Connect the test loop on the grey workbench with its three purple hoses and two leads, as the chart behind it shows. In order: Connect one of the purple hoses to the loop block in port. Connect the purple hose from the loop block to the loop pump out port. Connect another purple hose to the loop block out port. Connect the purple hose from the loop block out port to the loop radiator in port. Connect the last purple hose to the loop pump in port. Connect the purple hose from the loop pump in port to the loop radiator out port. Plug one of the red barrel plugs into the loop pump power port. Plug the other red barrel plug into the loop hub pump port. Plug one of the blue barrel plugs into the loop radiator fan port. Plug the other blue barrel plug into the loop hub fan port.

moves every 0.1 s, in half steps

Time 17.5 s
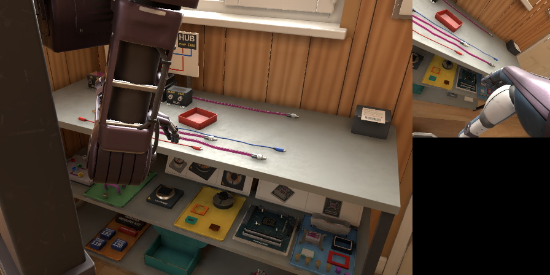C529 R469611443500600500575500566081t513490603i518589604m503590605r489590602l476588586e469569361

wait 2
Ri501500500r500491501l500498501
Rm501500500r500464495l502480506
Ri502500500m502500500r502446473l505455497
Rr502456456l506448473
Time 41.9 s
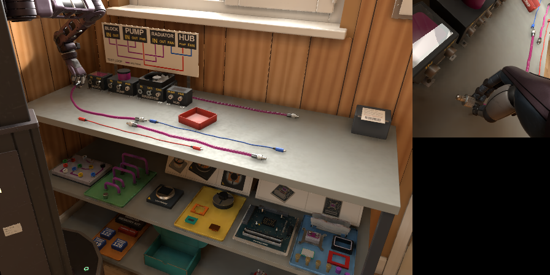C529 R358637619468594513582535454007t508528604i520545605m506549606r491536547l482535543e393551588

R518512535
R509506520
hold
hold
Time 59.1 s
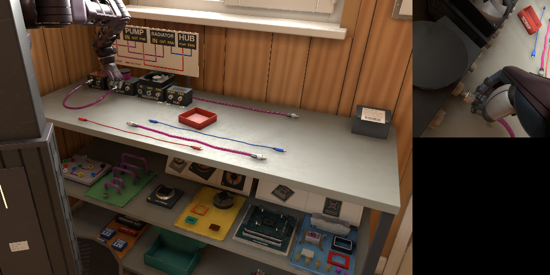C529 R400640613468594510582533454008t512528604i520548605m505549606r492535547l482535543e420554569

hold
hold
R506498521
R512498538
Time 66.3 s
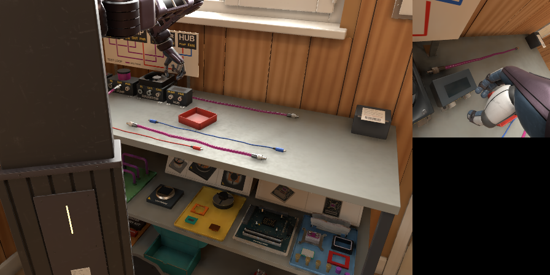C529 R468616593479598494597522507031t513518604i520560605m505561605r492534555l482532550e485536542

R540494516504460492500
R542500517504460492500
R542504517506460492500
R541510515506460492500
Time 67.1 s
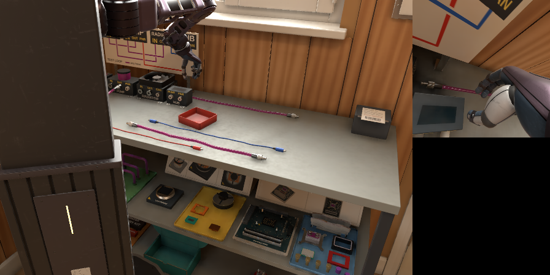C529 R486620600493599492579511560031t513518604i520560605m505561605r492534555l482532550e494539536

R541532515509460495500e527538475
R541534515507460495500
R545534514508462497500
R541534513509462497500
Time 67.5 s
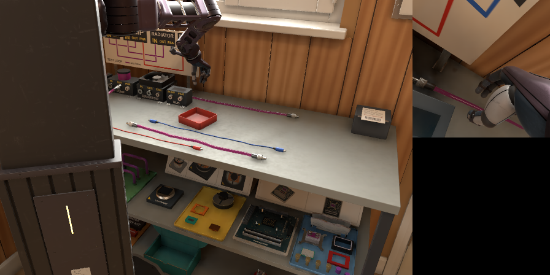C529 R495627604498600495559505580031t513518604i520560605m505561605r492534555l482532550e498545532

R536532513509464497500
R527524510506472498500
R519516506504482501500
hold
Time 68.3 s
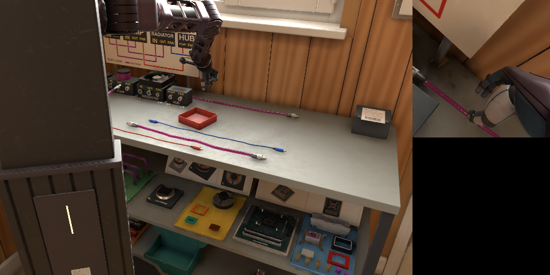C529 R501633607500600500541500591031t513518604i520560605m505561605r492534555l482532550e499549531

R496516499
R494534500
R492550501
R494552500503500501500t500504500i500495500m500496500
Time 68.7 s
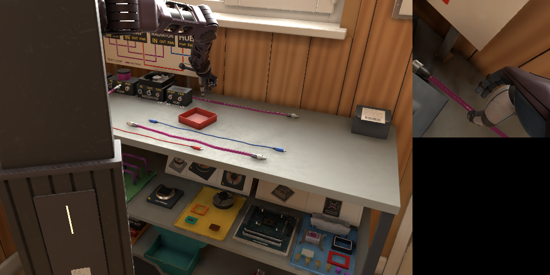C529 R501639607500600499541500591031t513518604i520560605m505561605r492534555l482532550e496553533

R496544499
R499532498i500495500m500496500
R499518498t499504500i500495500m500496500
Ri500495500m500496500
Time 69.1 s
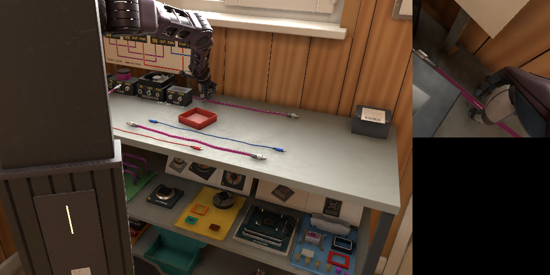C529 R500647607499600501541500591020t513522604i520554605m505556605r492534555l482532550e492559534

Rt500503500i500495500m500496500
Rt500504500i500495500m500496500
Rt500504500i500495500m500496500
Rt500504500i500495500m500496500
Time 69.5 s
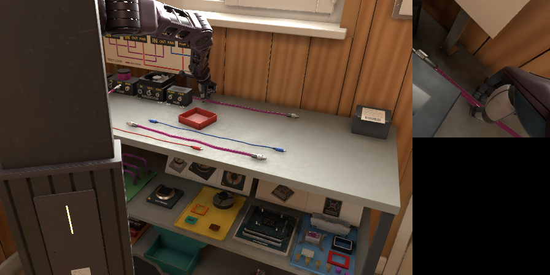C529 R500647607500600501541500591011t513526604i520548606m505551605r492534555l482532550e492559534

Rt500505500i500494500m500496500
Rt500505500i500494499m500496500
Rt500506500i500493499m500495500
Rt500508499i499498499m500495500
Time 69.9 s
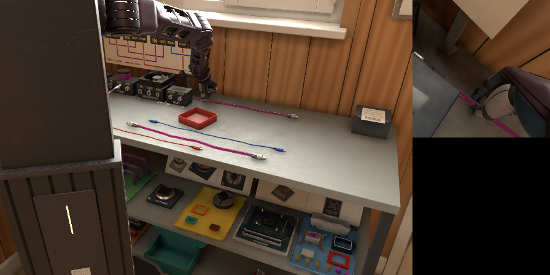C529 R500646607500600501541499591007t513526606i521545606m505547606r492534555l482532550e492559534

Rt499503499m500495500
Rm500494500
Rt500513497i498493498m499495498
Rt502530488i496485494m499489493r500500498l500501499
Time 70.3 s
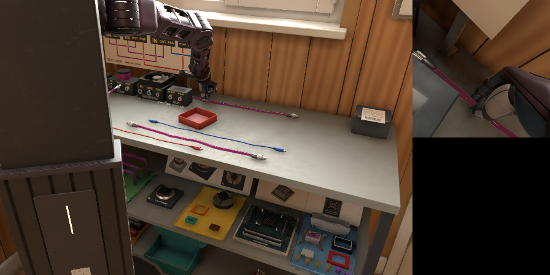C529 R500646607500600501541499591006t513526606i520545606m505544606r492534555l482532550e492559534

R506502492t505542476i494478489m498483488l500500498
R520502484t506545471i494475487m497480486r500500497l501500498
R539502478m496481487l501500498
R553500471r500500498l501500498
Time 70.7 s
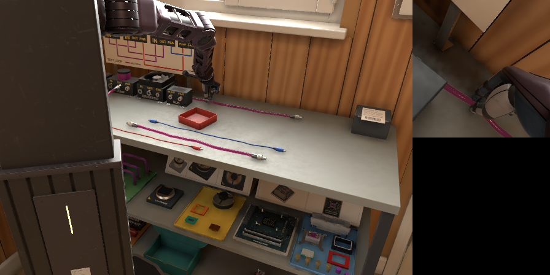C529 R505646605499600501541499591004t514528605i520544606m506544605r492534552l483533547e494558533

R560500466t506545471m497480486r500500498l500500498
R559502464i493476486r500500498l500500498e534502469
R559502462r500500498l500500498e532504470
R557502463r500500498
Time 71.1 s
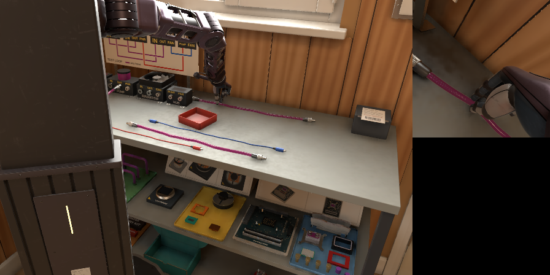C529 R517646598499600501541500591003t514528605i520544606m506543605r492533550l482533545e500558527

R554502466i492476487r500501498l500501498
R542504475e514506480
R527504482
R515504488t505546471r500501499l500501499
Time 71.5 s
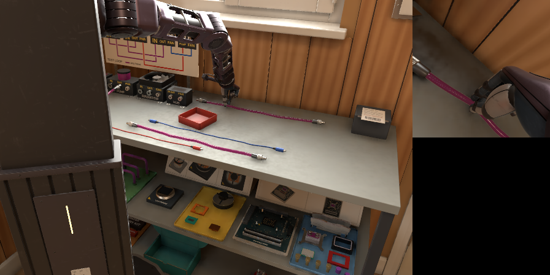C529 R523646595499600501541499591003t515528605i521544606m506542605r492534548l482534543e504558524

hold
R502504495
Rm497481487r500501499l500501500
hold
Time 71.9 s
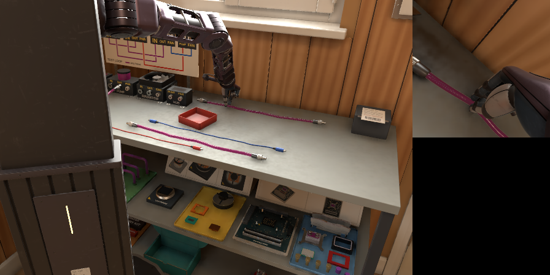C529 R524646594499600501541499591002t515528605i521544606m506542605r492535547l482535543e504558524

Rt505545472
R499500498t502533483i495486493m498491492r500499501l500500501
R497498499500500500500t499508496i499504499m499507499r500499503l501499504
Rt497492499i500514500m499517500r500498507l501497505
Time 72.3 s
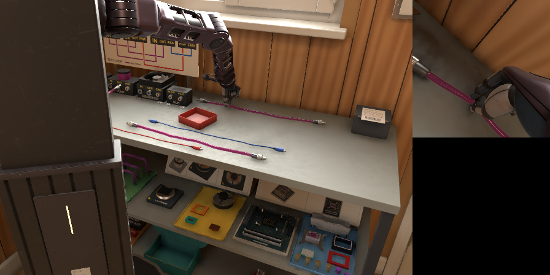C529 R524646594499600501541500591006t515529605i522548606m507546604r492535549l482534545e504558523

R497498499t497488499i498516499m498518501l501498505
Rt497486499i498514498m498516501
Rt499493500i498506499m499506500l500500502
Rt500499500i499501500m500500501r500500502
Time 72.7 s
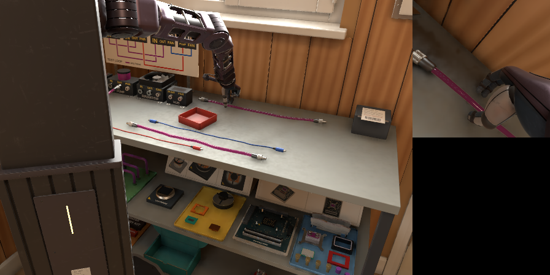C529 R524646595499600501541500591033t512517604i520562605m505563605r492533554l482533549e504558523

Ri500499501m501498501l500500501
Rm501498500
hold
hold
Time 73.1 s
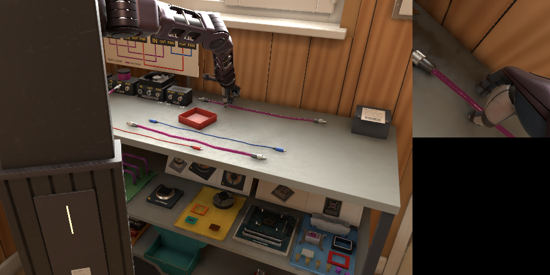C529 R524646595499600501541500591030t512518604i520561606m506560605r492533556l482533550e504558523

R495498498
hold
hold
R497496497
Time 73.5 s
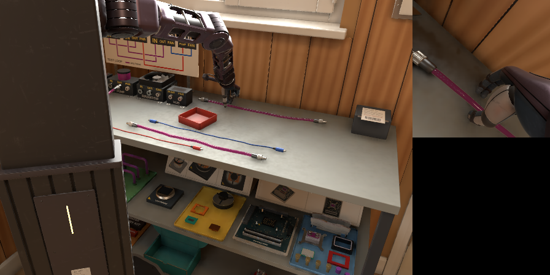C529 R524646595499600501541500591030t512518604i520561606m506560605r492533556l482533550e504558523

R497482497
R495468498
R487458500
R476456504
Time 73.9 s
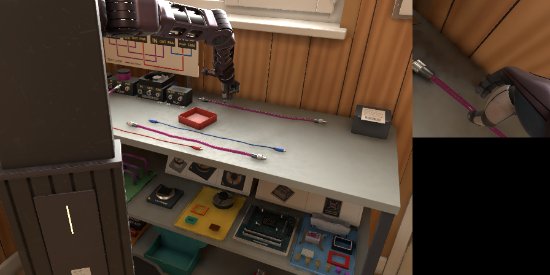C529 R523640595499600501541499591030t512518604i520561606m506560605r492533556l482533550e507554521

R457458515
R440466523500498500500
R429476527499498498500
R425482529
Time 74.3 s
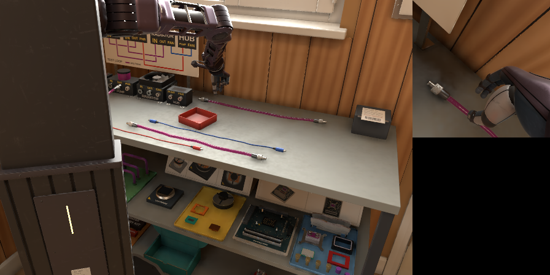C529 R511634600500600501540499592030t512518604i520561606m506560605r492533556l482533550e507551522

R438488524
R455494518498498501500
R477498508
R492498501
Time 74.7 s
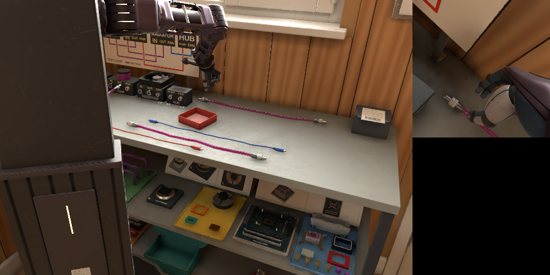C529 R504633603500600500540500592030t512518604i520561606m506560605r492533556l482533550e504551526

hold
hold
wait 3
R500500500
hold
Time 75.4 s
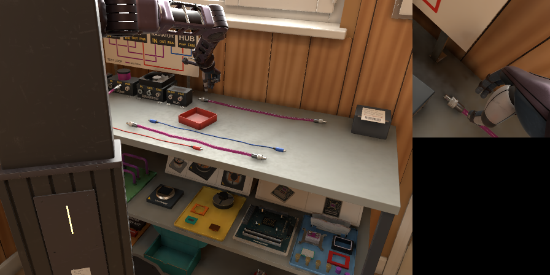C529 R504633603500600500539500592030t512518604i520561606m506560605r492533556l482533550e504551526

hold
hold
R495516498
R491534499502502499500
R487550500
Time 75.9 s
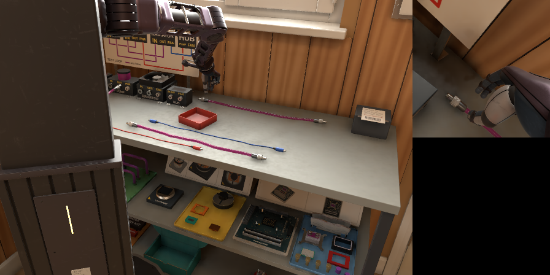C529 R503636603500600500540500592030t512518604i520561606m506560605r492533556l482533550e502553527

R490552501499504498500t500504500i500494500m500495500
R494546500
R497532499t500504500i500494500m500495500
R497518499502500499500t500504500i500494500m500495500
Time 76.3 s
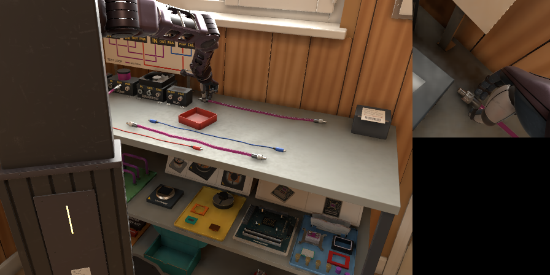C529 R502646604500600500541500591022t513521604i520555606m506556605r492533556l482533550e497559530

Ri500494500m500495500
Rt500504500i500494500m500495500
Rt500504500i500493499m500495500
Rt500504500i500493499m500495500
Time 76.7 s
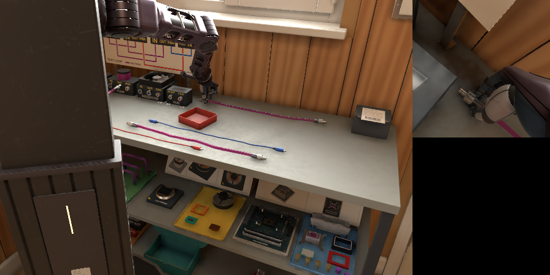C529 R502647604500600500541499591013t513525604i520550606m506551605r492533556l482533550e497560530

R499498498t500499500i500499499m500494500
Rt502516495i498492497m499493497r500500499l500500499
Rt504532485i496486493m498487492r500500498l500500498
Rt506542475i496480490m498483488r500500497
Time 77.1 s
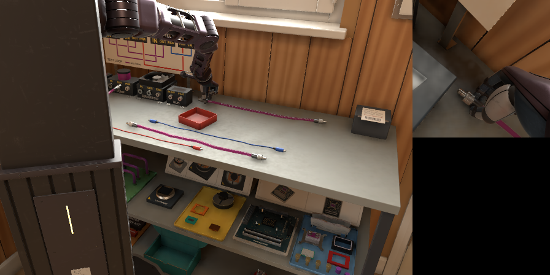C529 R502646604500600500541499591010t513525604i520547605m505547606r492533555l482533549e497560530

Rt506541476i496478489m499481487l501500498
Rt506539477r500500498l501500498
Rr500500498
Rt506540476i495476488m498480487r500500498l500500498
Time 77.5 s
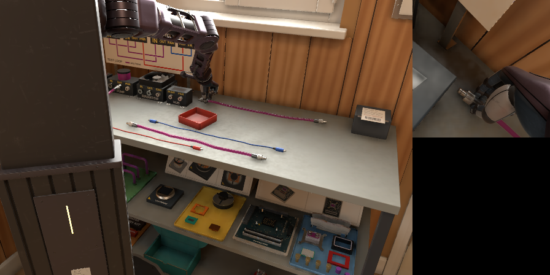C529 R502647604500600500541499591008t513527604i520547605m506547605r492533552l483533547e497560530

hold
R497488497m498479487r500500498l500500498
R499472496
R498450494
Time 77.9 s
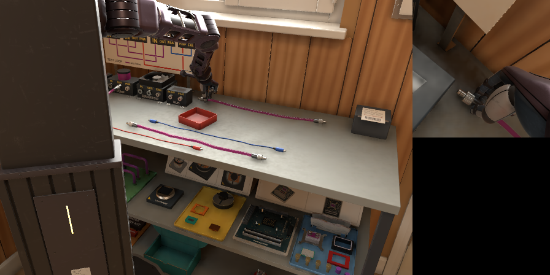C529 R502645604500600500541499591008t513527604i520547606m505547605r492533550l483533545e498559529

R499434492t506542475i494476488r499501498l500501499
R497424492
R497422492
R493422487496500501500
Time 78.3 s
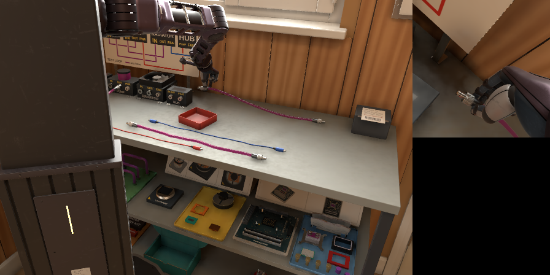C529 R502630603501600501541499591008t511527604i521546606m505547606r491534548l482534544e505550525

R488422479492500503500
R475432466484498508500e522464479
R464452453474498511500m498477486r500501499l500501499e516468484
R452472443469500513500
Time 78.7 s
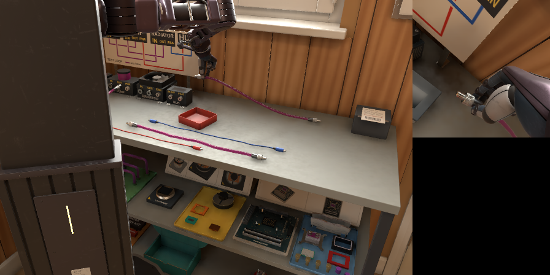C529 R498617596496600491541510591008t511527604i521545606m505548606r491534548l482534543e510543520

R442486433466500516500
R439494428466498516500
R440498428469498513500
R449500440475498509500
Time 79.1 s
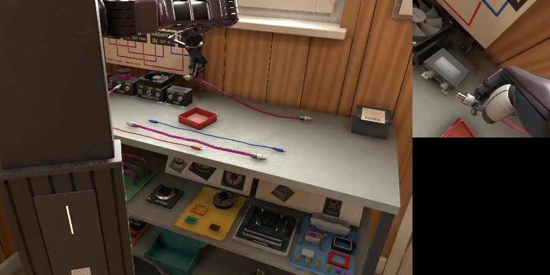C529 R486615582487594469538533586007t510527604i521545606m506548606r492535547l482535543e511542518

R461502455483500506500
R476502475489500506500
hold
R497500497498500501500
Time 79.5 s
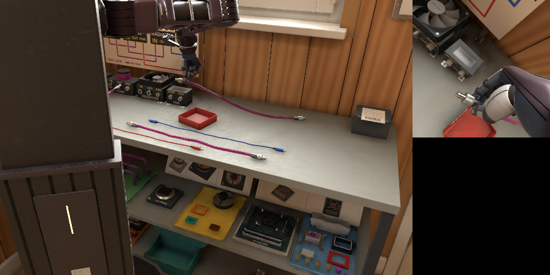C529 R481615576483591462536542583007t510527604i521545606m506548606r492535547l482535543e512542517

hold
hold
R499498498 B501501500
B505505502
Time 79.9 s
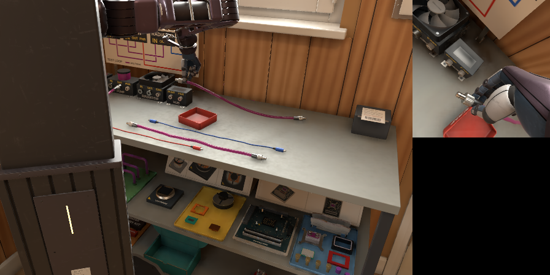C529 R481615576483591461536542583007t510527604i521545606m506548606r492535547l482535543e511542517

B511513505
B519522508
B527530510
B534537513
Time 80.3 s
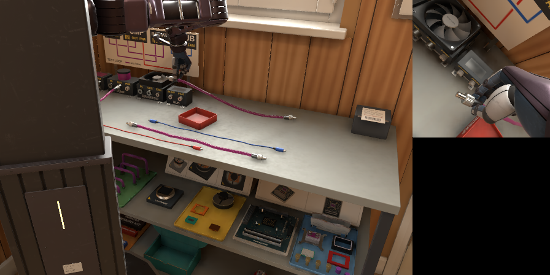C529 R469615582484591461534542584007t510527604i521545606m506548606r492535547l482535543e500542525

B538543515
B542548517
B544550518
B545551518
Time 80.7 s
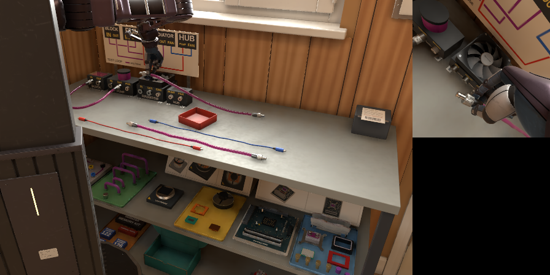C529 R439615597486591460530542586007t510527604i521545606m506548606r492535547l482535543e473542541

B544551518
B542548517
B539544516
B534538514
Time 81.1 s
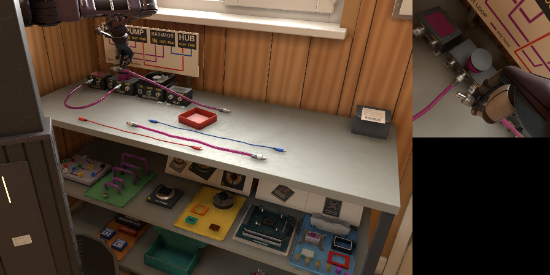C529 R410615609488591460527542587007t510527604i521545606m506548606r492535547l482535543e444542556

B528532511
B521523508
B513515505
B506506503
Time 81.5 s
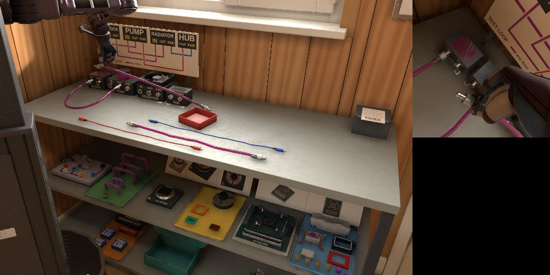C529 R390615617489591459524542588007t510527604i521545606m506548606r492535547l482535543e429542563

hold
hold
hold
hold
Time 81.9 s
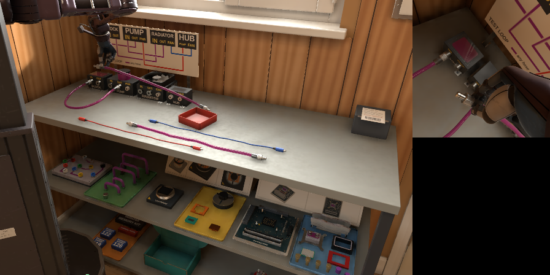C529 R390615617489591459524542588007t510527604i521545606m506548606r492535547l482535543e429542564

hold
hold
hold
R491498494500506500500
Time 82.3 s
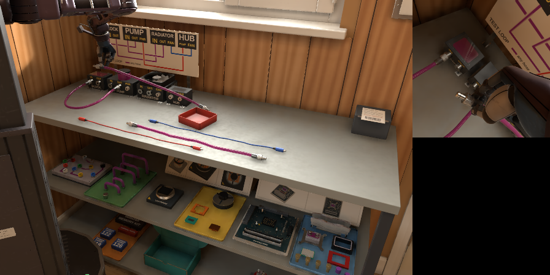C529 R390615617489591459524542588007t510527604i521545606m506548606r492535547l482535543e429542564

R477498488502514500500
R459498479502526498500
R446498474502534498500
R437500472502538498500
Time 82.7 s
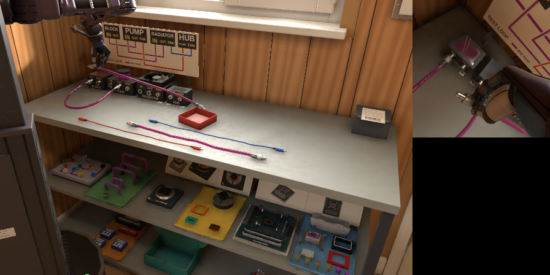C529 R383615614484591463538541583007t510527604i521545606m506548606r492535547l482535543e427542566

R435500470502540498500
R433500468502542500500e471498528
R433498468502542500500e462490534
R435498470502540498500e453480540
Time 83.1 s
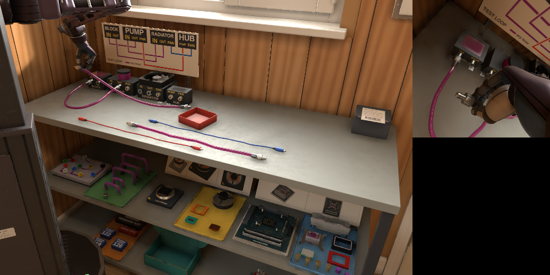C529 R369615608475592470560539569007t510527604i521545606m506548606r492535547l482535543e421541571

R435498470502540498500e447476541
R435498470500542498500
R435498468500542498500
R434500466500542498500
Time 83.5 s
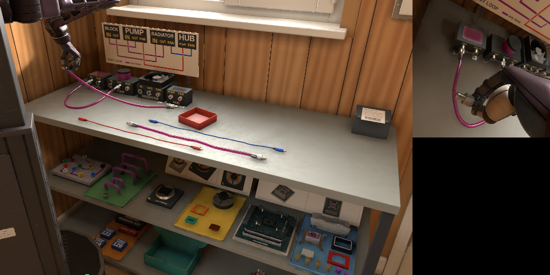C529 R356615602469593479578538550007t510527604i521545606m506548606r492535547l482535543e409539579

R433500468500540498500
R433500468499540496500
R435500470499542496500
R446500474500542498500
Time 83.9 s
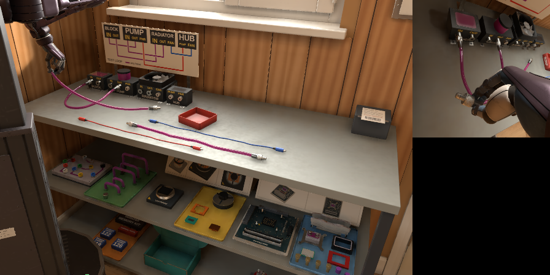C529 R344616597467593487589536529007t510527604i521545606m506548606r492535547l482535543e395538585

R460504481500542498500
R482508491500540498500
R502514502500540498500
R529520513500540500500
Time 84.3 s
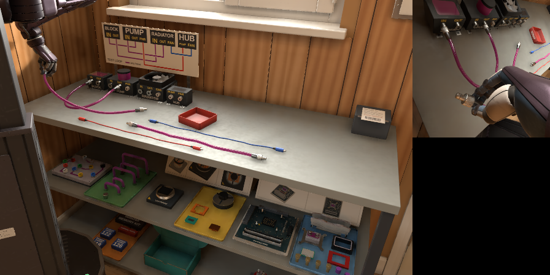C529 R338617595466594498594534498007t510527604i521545606m506548606r492535547l482535543e389539587

R552526525498542500500
R572528535498542500500
R586532542500540498500
R593536547500536498500e527472493
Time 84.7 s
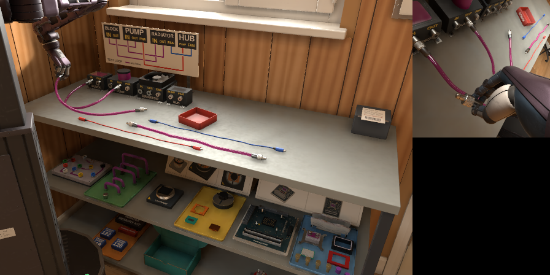C529 R352623602466594507589534471007t510527604i521545606m506548606r492535547l482535543e398543584

R589538548500534500500e517472495
R571536551502526500500e509496496
R556542548500518500500
R537542546
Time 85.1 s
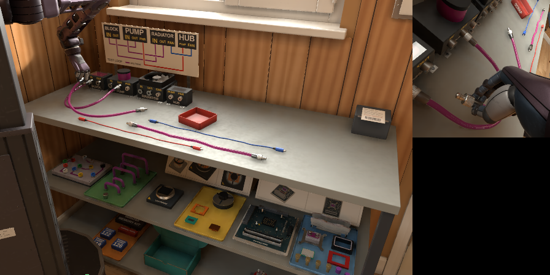C529 R366631611468594512583534455007t510527604i521545606m506548606r492535547l482535543e400541584

R524538540
R515534534
R511526526
R505514515
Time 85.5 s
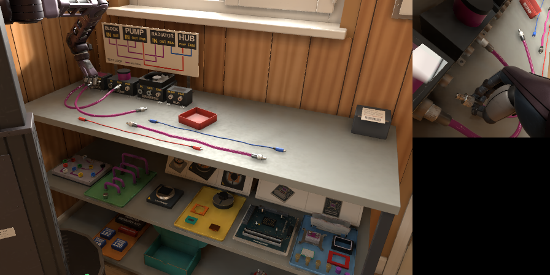C529 R371639620468594513582534454007t510527604i521545606m506548606r492535547l482535543e397547584

hold
hold
hold
R502498498498506500500
